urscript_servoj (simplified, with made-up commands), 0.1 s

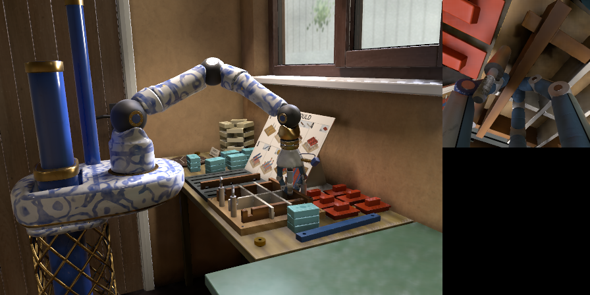R joints -18 65 -59 94 67 62 116, 542 -167 46, 5 5 -100, -100 2 -5, 8, tips 0 -19 147, 8 6 143, -3 6 145. Torso joints 542. Base. Camera -78 -1224 468, 33 92 -21, 94 -35 -4
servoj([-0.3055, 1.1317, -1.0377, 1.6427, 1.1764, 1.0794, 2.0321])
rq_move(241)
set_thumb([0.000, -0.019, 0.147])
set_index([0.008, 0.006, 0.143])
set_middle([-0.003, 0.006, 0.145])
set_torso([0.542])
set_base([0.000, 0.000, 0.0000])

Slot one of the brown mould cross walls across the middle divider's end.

servoj([-0.3009, 1.1410, -1.0272, 1.6413, 1.1853, 1.0684, 2.0283])
rq_move(255)
set_thumb([0.000, 0.001, 0.136])
set_index([-0.007, -0.004, 0.132])
set_middle([0.015, -0.010, 0.130])
